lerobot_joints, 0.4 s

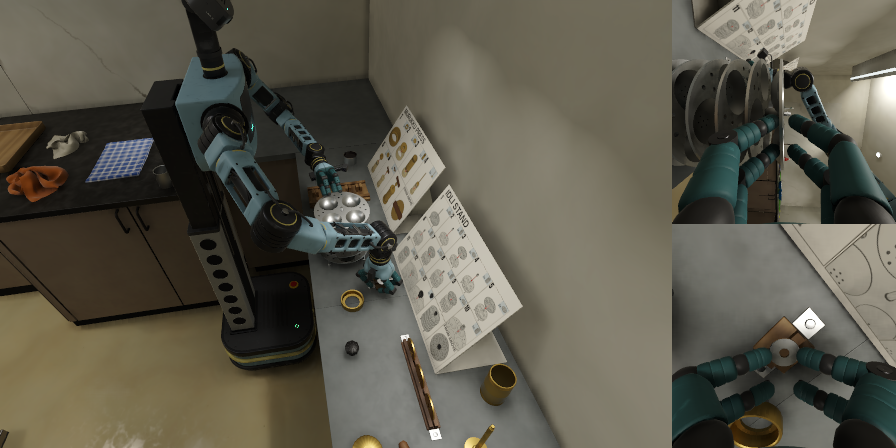R joints 48 64 -78 83 74 -62 64, 442 -405 5, 1 0 -100, 72 -69 1, 20, tips 19 -18 110, 19 19 110, -19 17 109, -19 -17 109. L joints 26 29 -74 105 135 -9 77, 348 -149 184, 18 -98 -5, 0 -5 100, 9, tips 19 12 131, 19 -13 131, -19 -12 131, -19 12 130. Torso joints 830. Base. Camera 256 -1080 945, 7 72 -69, 99 -14 -5
{"right_j1.pos": 47.7, "right_j2.pos": 64.2, "right_j3.pos": -77.7, "right_j4.pos": 82.8, "right_j5.pos": 74.2, "right_j6.pos": -61.6, "right_j7.pos": 64.3, "right_grip.pos": 18, "right_thumb_x.pos": 18.6, "right_thumb_y.pos": -17.8, "right_thumb_z.pos": 109.8, "right_index_x.pos": 18.6, "right_index_y.pos": 18.7, "right_index_z.pos": 109.7, "right_middle_x.pos": -18.6, "right_middle_y.pos": 16.8, "right_middle_z.pos": 109.4, "right_ring_x.pos": -18.6, "right_ring_y.pos": -17.0, "right_ring_z.pos": 109.5, "left_j1.pos": 26.4, "left_j2.pos": 29.2, "left_j3.pos": -74.1, "left_j4.pos": 105.1, "left_j5.pos": 135.1, "left_j6.pos": -9.4, "left_j7.pos": 76.8, "left_grip.pos": 8, "left_thumb_x.pos": 18.9, "left_thumb_y.pos": 12.1, "left_thumb_z.pos": 131.0, "left_index_x.pos": 18.6, "left_index_y.pos": -12.7, "left_index_z.pos": 130.9, "left_middle_x.pos": -18.6, "left_middle_y.pos": -11.6, "left_middle_z.pos": 131.1, "left_ring_x.pos": -18.6, "left_ring_y.pos": 11.7, "left_ring_z.pos": 130.5, "t1.pos": 829.9, "forward.pos": 0.0, "left.pos": 0.0, "turn_left.pos": 0.0}

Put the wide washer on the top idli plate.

{"right_j1.pos": 47.7, "right_j2.pos": 64.2, "right_j3.pos": -77.7, "right_j4.pos": 82.6, "right_j5.pos": 74.2, "right_j6.pos": -61.6, "right_j7.pos": 64.2, "right_grip.pos": 19, "right_thumb_x.pos": 18.6, "right_thumb_y.pos": -18.3, "right_thumb_z.pos": 109.6, "right_index_x.pos": 18.6, "right_index_y.pos": 19.0, "right_index_z.pos": 108.6, "right_middle_x.pos": -18.6, "right_middle_y.pos": 9.1, "right_middle_z.pos": 109.3, "right_ring_x.pos": -18.6, "right_ring_y.pos": -9.2, "right_ring_z.pos": 109.4, "left_j1.pos": 26.4, "left_j2.pos": 29.2, "left_j3.pos": -74.1, "left_j4.pos": 105.0, "left_j5.pos": 135.1, "left_j6.pos": -9.4, "left_j7.pos": 76.8, "left_grip.pos": 13, "left_thumb_x.pos": 18.9, "left_thumb_y.pos": 16.0, "left_thumb_z.pos": 131.1, "left_index_x.pos": 18.6, "left_index_y.pos": -15.3, "left_index_z.pos": 130.8, "left_middle_x.pos": -18.6, "left_middle_y.pos": -15.5, "left_middle_z.pos": 131.1, "left_ring_x.pos": -18.6, "left_ring_y.pos": 15.9, "left_ring_z.pos": 130.6, "t1.pos": 829.8, "forward.pos": 0.0, "left.pos": -0.1, "turn_left.pos": 0.0}
